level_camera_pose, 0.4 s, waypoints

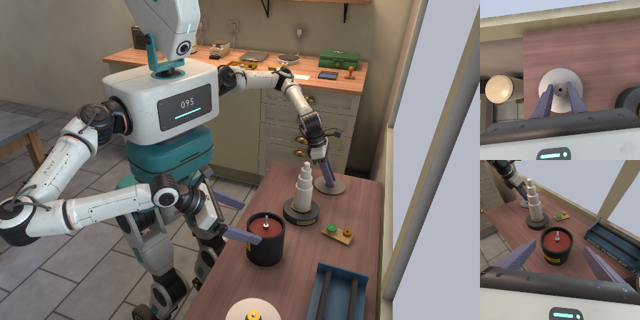R 21 623 678, 74 61 27, 30 5 -95, 123. L 351 752 1043, 39 91 -13, -31 0 -95, 34. Base. Camera 779, 0 53 85, 100 0 0
R505656420574561527530505405123 L588688511539591487469500405034 B500500500

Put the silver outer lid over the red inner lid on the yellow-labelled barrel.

R504666419577548541546502411128 L588688511539591487469500405024
